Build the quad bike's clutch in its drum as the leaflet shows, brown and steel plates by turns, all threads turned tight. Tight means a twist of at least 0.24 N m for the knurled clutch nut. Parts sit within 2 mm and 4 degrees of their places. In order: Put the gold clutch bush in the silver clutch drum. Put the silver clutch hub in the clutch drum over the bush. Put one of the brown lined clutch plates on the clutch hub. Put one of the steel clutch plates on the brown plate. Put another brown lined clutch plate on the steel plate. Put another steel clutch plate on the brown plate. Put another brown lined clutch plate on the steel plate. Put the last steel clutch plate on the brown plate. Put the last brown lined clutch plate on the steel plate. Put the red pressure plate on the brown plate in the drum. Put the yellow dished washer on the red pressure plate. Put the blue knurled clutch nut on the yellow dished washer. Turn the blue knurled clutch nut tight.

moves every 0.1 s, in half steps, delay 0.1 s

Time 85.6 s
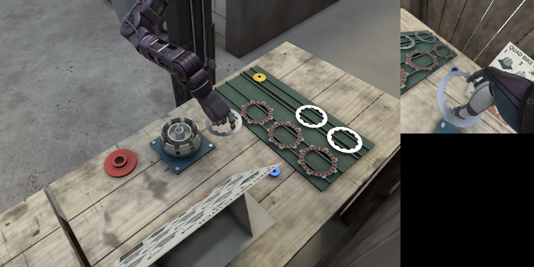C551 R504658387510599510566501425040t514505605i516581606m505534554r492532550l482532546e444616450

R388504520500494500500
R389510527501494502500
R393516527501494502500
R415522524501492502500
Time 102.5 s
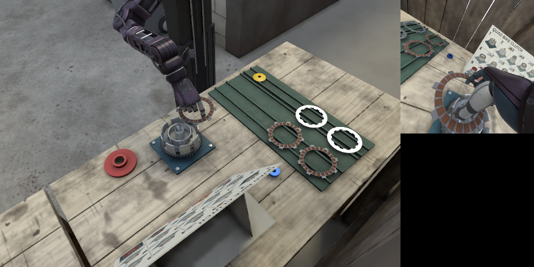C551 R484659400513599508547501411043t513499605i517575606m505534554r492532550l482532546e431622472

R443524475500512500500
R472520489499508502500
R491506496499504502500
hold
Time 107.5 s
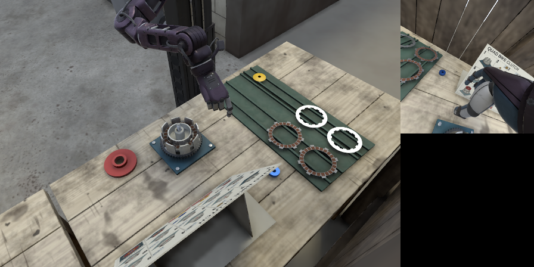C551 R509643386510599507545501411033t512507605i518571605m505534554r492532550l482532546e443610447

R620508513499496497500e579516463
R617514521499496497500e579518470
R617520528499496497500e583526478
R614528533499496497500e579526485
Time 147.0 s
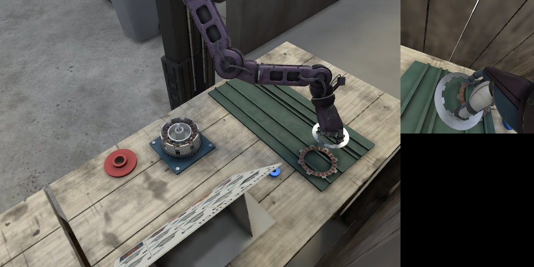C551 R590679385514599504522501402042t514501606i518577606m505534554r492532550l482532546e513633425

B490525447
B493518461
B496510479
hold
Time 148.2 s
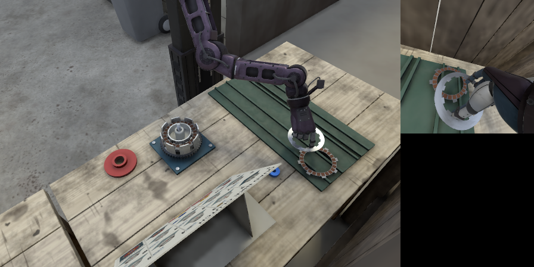C551 R571675382515599503512501401042t514501606i518577606m505534554r492532550l482532546e500632433

R414448473500464500500
R404454471500464500500
R396464475500468500500
R393468478500470500500
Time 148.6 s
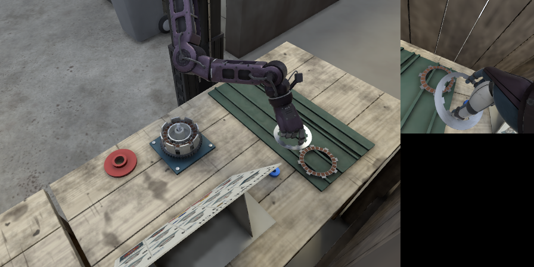C551 R556665376514599506536501407042t514501606i518577606m505534554r492532550l482532546e481629427

R391472483500472500500e387456486
R388476489502472501500
R387482497502472501500
R389484504502472501500
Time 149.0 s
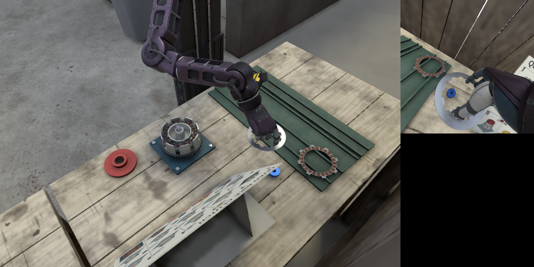C551 R535660373512599509554501416042t514501606i518577606m505534554r492532550l482532546e459621424

R388486512500472500500
R388488518500472500500
R388492527500472500500
R391494533502472501500
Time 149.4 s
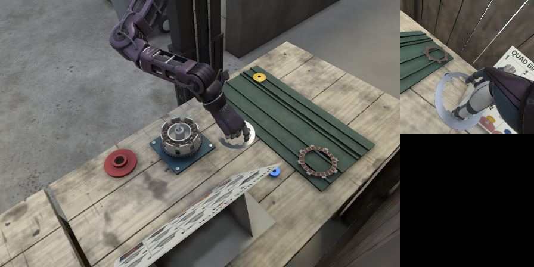C551 R513658374510599511569501427042t514501606i518577606m505534554r492532550l482532546e439609427

R399498540502472501500
R405500545503472499500
R419504543503472499500
R430506537500476500500
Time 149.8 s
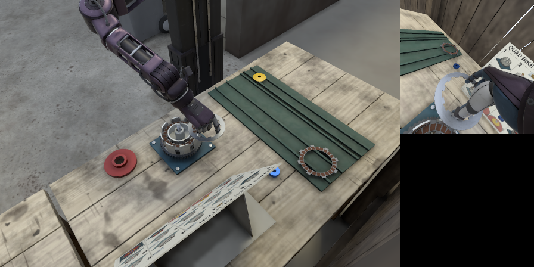C551 R492657382508599513582501442042t514501606i518577606m505534554r492532550l482532546e425588431

R436510533499476502500
R435512535499474502500
R440518539500466500500
R455520532500468500500
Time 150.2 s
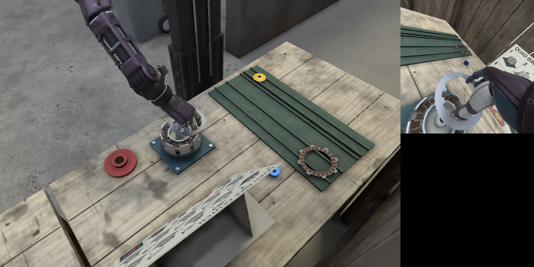C551 R478659389505599514590501457042t514501606i518577606m505534554r492532550l482532546e425570430

R476520518502472501500
R493512508501484503500
hold
R503500503500498500500
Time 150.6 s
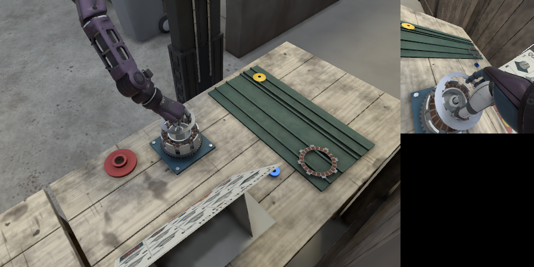C551 R472663393502599515597501474042t514501606i518577606m505534554r492532550l482532546e424573430

hold
hold
R502498501
hold
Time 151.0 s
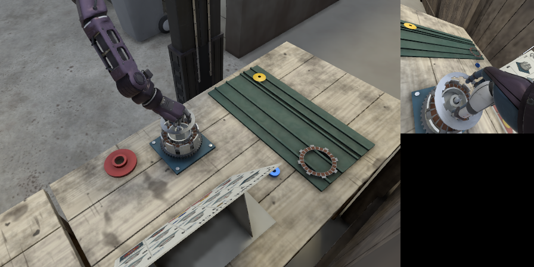C551 R472663393502599515597501475042t514501606i518577606m505534554r492532550l482532546e424573430

hold
R503498499
hold
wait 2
R503518503495500502500
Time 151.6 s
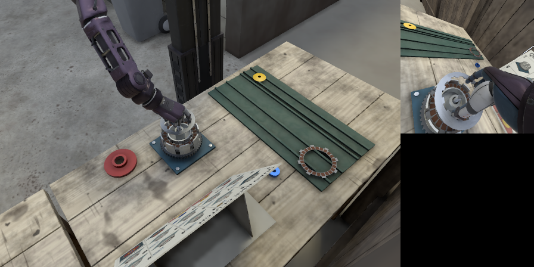C551 R472663393502599515597501475042t514501606i518577606m505534554r492532550l482532546e424573430

R503538503492498503500
R503550503493498502500
R502548501
R502534501
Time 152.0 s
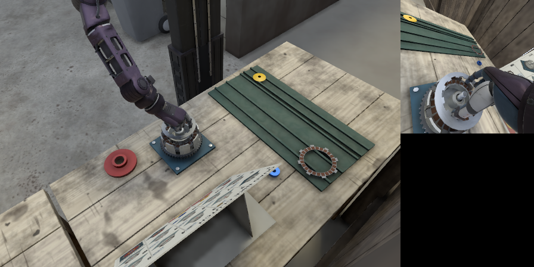C551 R472670393501599511597501476042t514501606i518577606m505534554r492532550l482532546e424578431

R502518501
hold
hold
hold
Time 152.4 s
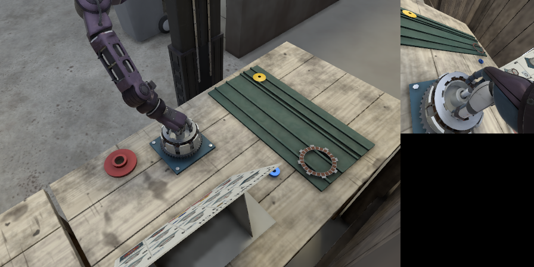C551 R472674393501599511597501476042t514501606i518577606m505534554r492532550l482532546e424583431

R502500501
hold
R502500501
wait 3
R502498501502502501500
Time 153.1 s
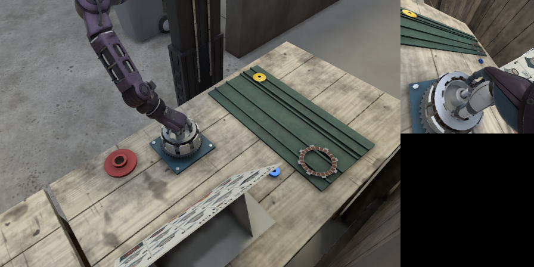C551 R472674393501599511597501476042t514501606i518577606m505534554r492532550l482532546e424583431

hold
hold
hold
Rt497509499i500496500
Rt495510498
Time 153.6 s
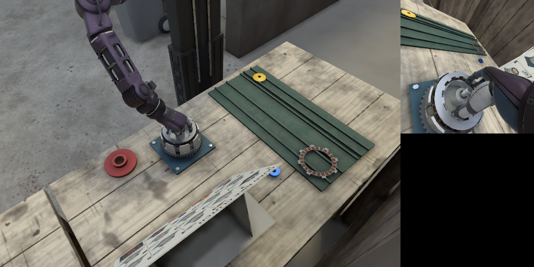C551 R472674393501599512597502475042t514501606i518577606m505534554r492532550l482532546e424583431

Rt494509498i500495500
Rt499504499
Rt502501500
Rt503500500
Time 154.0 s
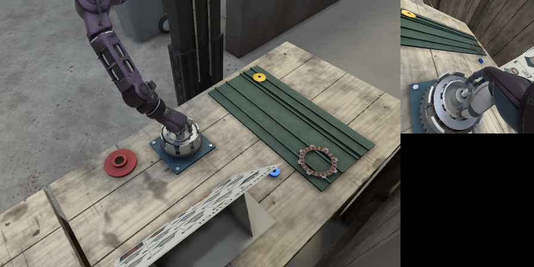C551 R472674393501599512597502475031t509510604i518573606m505534554r492532550l482532546e424583431

hold
hold
hold
R501500503500488500500t501500500
R501500503502476501500
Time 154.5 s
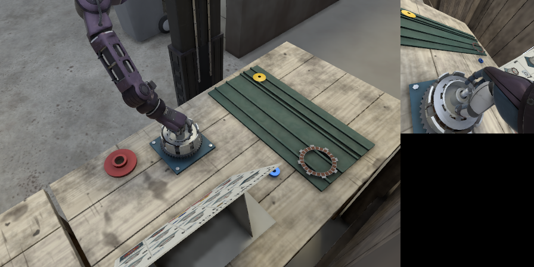C551 R472674393501599512597502476030t512511604i518573606m505534554r492532550l482532546e424583431

R504500501503470499500
R504500501504470500500
R504500501503470499500
R504500501503472499500
